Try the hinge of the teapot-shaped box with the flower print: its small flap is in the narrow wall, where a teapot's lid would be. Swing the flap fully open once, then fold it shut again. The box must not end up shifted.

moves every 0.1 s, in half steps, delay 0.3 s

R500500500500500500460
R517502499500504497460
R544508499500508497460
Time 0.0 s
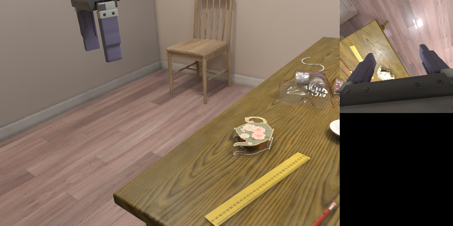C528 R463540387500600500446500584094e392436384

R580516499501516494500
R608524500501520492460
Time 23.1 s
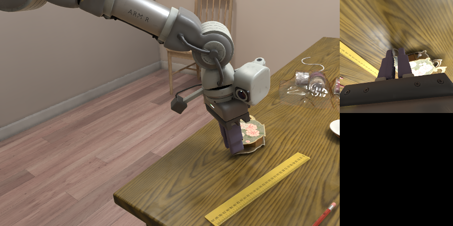C528 R525596384521598505477500597012e435506383

R501506502
R500506500
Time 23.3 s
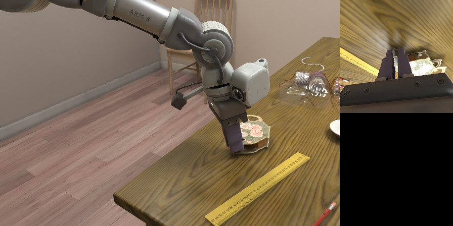C528 R526596386521598502489500599012e435507385

hold
hold
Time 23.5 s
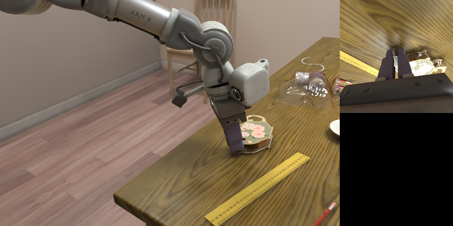C528 R526597386521598502491500600012e435508386

R500500500500500500511
hold
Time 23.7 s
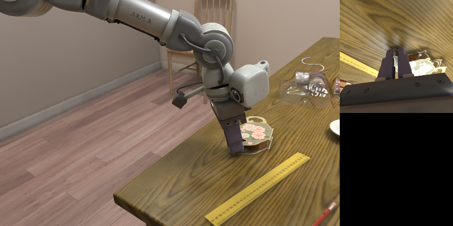C528 R526597386521598502491500600012e435508385

hold
hold
hold
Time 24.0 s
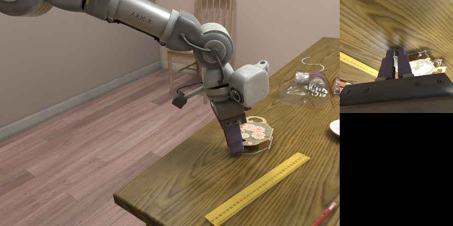C528 R526597386521598502491500600012e435508385

hold
hold
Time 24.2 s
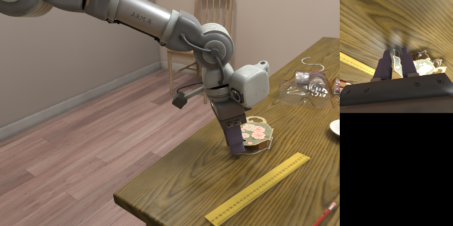C528 R526597386521598502491500600023e435509385

R498496501
R497492500
R497476500
R496456498
R494430499
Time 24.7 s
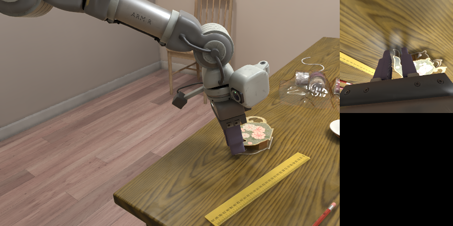C528 R526597386521598502491500600023e435508386

R493410500
R493400500
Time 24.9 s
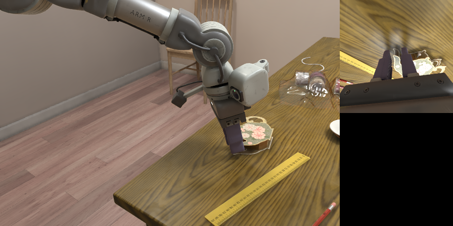C528 R526595386521598502491500600023e435505386

R496404501
R497424500
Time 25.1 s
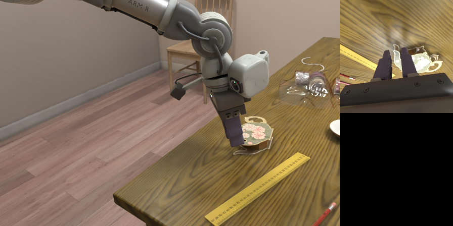C528 R525586386521598502491500600023e434498386

R500448500
R500474500
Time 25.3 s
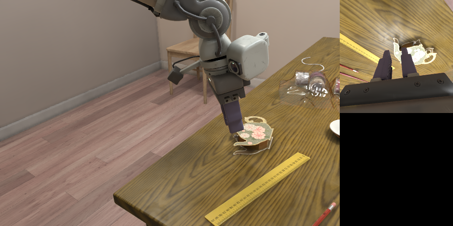C528 R525577386521598502491500600023e433491386

R500488500
hold
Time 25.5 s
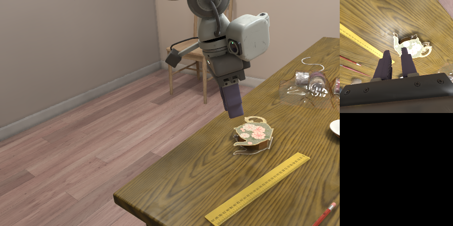C528 R525571386521598502491500600023e432488386

hold
R500500500
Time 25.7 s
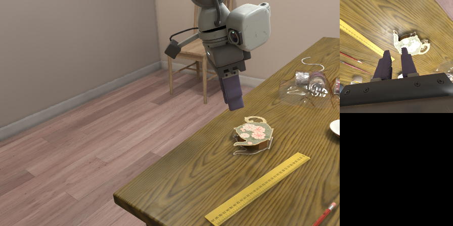C528 R525570386521598502491500600023e432488386

hold
hold
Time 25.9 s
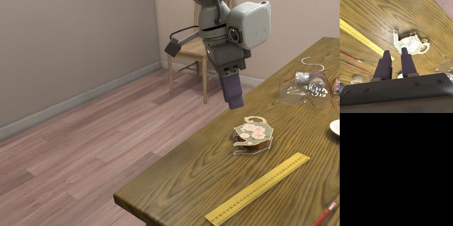C528 R525570386521598502491500600023e432487386

hold
hold
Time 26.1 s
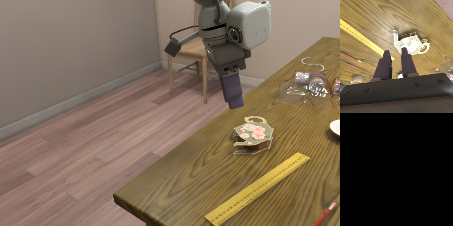C528 R525570386521598502491500600023e432488386

hold
hold
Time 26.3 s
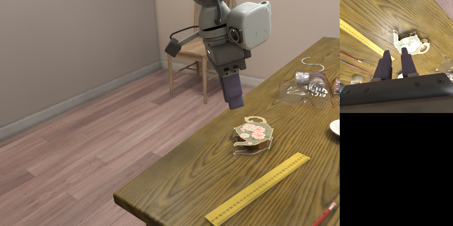C528 R525570386521598502491500600023e432488386

hold
hold
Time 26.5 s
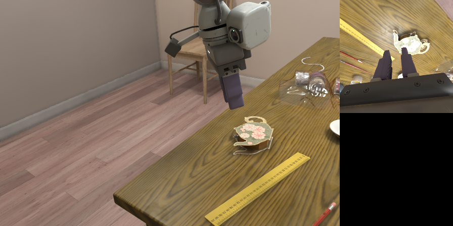C528 R525570386521598502491500600023e432488386

done
